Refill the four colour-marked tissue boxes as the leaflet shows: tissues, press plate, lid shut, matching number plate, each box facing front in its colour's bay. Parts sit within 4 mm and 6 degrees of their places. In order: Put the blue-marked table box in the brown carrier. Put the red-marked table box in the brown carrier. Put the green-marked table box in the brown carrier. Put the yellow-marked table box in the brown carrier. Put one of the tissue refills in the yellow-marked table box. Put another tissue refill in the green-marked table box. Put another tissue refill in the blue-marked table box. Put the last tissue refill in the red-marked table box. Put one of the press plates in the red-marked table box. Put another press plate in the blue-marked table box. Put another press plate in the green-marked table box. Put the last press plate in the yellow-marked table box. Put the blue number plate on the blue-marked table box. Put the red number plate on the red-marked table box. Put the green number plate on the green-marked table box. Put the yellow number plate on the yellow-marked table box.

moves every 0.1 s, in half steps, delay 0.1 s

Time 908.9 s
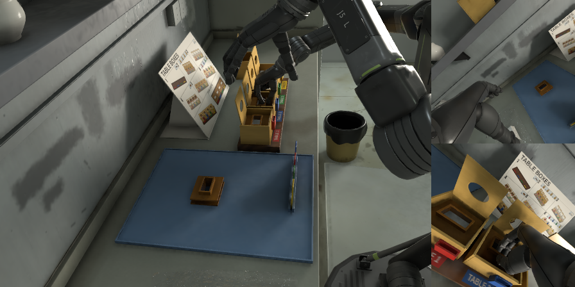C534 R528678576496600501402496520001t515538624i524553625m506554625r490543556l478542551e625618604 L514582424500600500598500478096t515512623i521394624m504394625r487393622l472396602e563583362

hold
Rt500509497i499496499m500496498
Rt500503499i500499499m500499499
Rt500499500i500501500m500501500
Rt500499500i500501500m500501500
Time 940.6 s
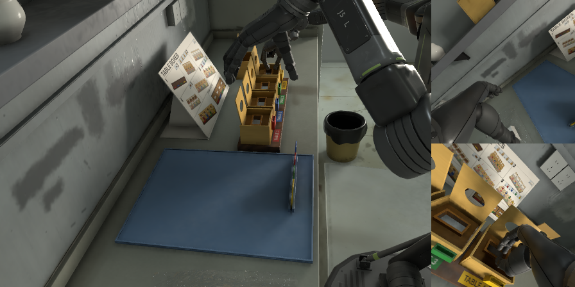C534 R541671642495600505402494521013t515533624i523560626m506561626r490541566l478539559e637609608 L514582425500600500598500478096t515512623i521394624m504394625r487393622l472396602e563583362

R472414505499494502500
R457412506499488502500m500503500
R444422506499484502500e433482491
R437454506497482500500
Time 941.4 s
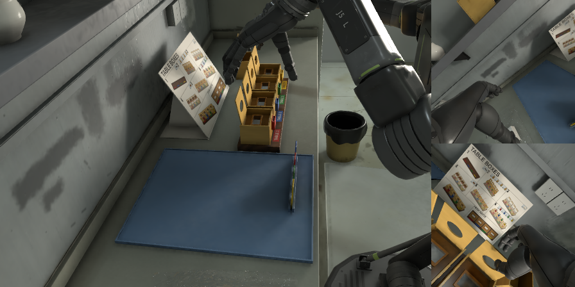C534 R523652644493600501400493503024t515527624i523566626m506566626r490541566l478539559e615605603 L513583425500600500598500478096t515512623i521394624m504394625r487393622l472396602e563583362

R554518490503500510500
R569518486503502512500
R572526482502500514500
R566540483501500516500
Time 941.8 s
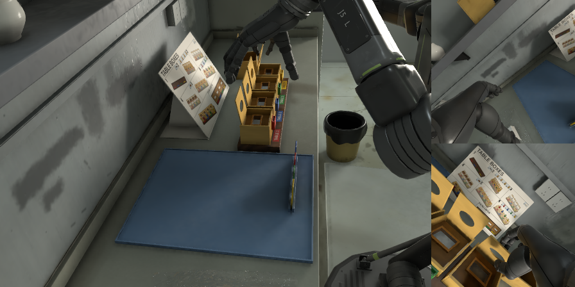C534 R534657642486599504401486503024t515527624i523566626m506566626r490541566l478539559e631608607 L514582425500600500598500478096t515512623i521394624m504394625r487393622l472396602e563583362

R558550485502500514500
R555546485502500511500
R548534485501500508500
R523510482
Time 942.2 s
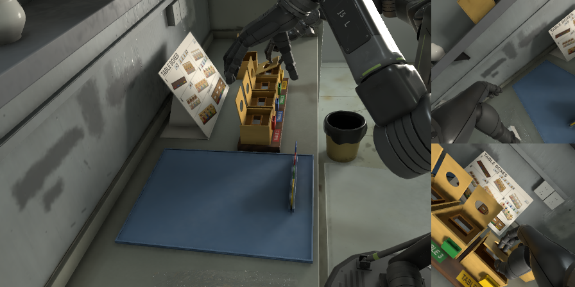C534 R547666640477597505403476503024t515527624i523566626m506566626r490541566l478539559e648607608 L514582425500600500598500478096t515512623i521394624m504394625r487393622l472396602e563583362

R496488475
R465464460498498496500
R444450448497498493500
R432444441497500490500
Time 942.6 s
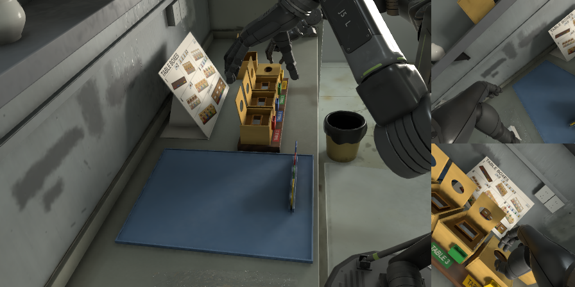C534 R544662633477597504403477502024t515527624i523566626m506566626r490541566l478539559e651606608 L514582425500600500598500478096t515512623i521394624m504394625r487393622l472396602e563583362

R428444439498500489500e440498501
R422450437499500487500
R418460439498500486500
R424480445497498488500
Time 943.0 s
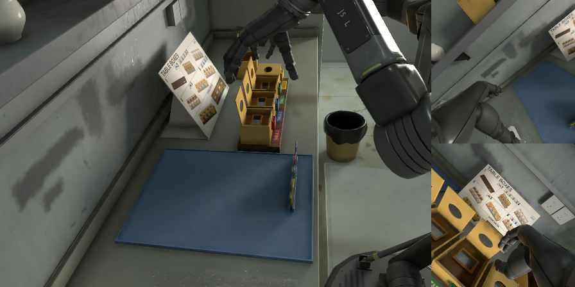C534 R528651620486599503401486502024t515527624i523566626m506566626r490541566l478539559e638606608 L514582425500600500598500478096t515512623i521394624m504394625r487393622l472396602e563583362

R435500456498498489500
R461522472
R493536485
R530530492501500506500
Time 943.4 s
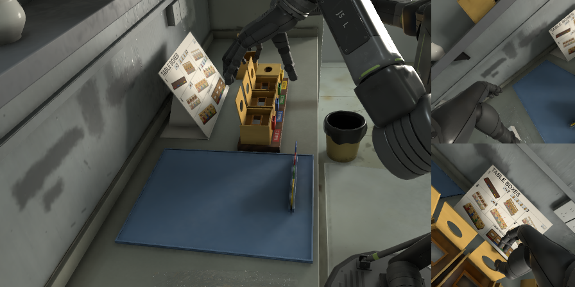C534 R516652612493600501400493502024t515527624i523566626m506566626r490541566l478539559e622607605 L513583424500600500598500478096t515512623i521394624m504394625r487393622l472396602e563583362

R557520489501500508500
R568518487503500512500
R570528484502500514500
R565542485502500514500
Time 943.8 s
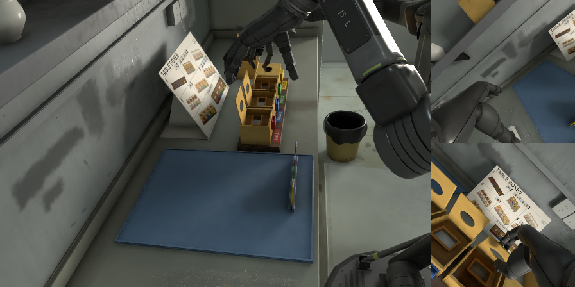C534 R528657610485599503401485501024t515527624i523566626m506566626r490541566l478539559e634608607 L514582425500600500598500478096t515512623i521394624m504394625r487393622l472396602e563583362

R558552488502500514500
R554546487500500510500
R548532485500500507500
R522510479
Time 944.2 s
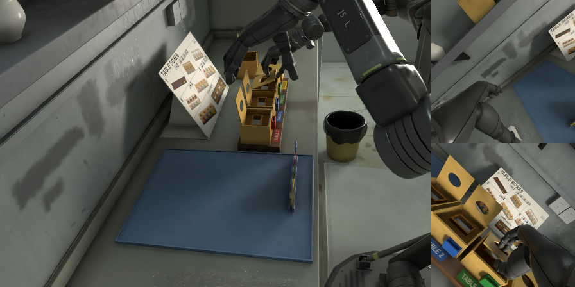C534 R540666607477597504403476502024t515527624i523566626m506566626r490541566l478539559e649606608 L514582425500600500598500478096t515512623i521394624m504394625r487393622l472396602e563583362

R493488473
R463468459500500497500
R445454443499500494500
R432446437500500493500e428510500
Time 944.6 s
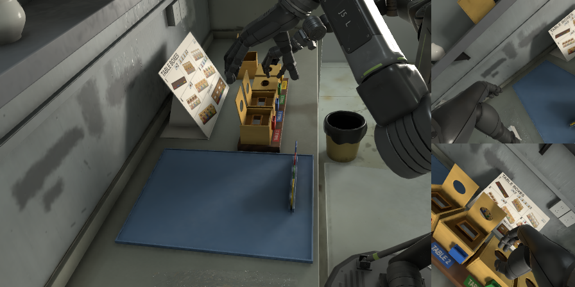C534 R537662600477597504403477502024t515527624i523566626m506566626r490541566l478539559e649606608 L514582425500600500598500478096t515512623i521394624m504394625r487393622l472396602e563583362

R431446435500500490500e416506497
R426448435498500489500e404506490
R424456438497500488500e397504483
R426478449496500485500e399500477
